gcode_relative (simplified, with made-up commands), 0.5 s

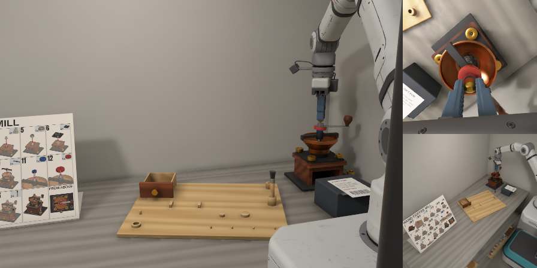R 679 -197 218, 0 -1 -100, 79 -61 0, 16. Base. Camera -391 449 488, 94 -23 -26, -25 -97 -3

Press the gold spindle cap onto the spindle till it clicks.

G91 G1 X-2.6 Y2.2 Z-13.3 A0.0 B0.0 C0.0 S9.4
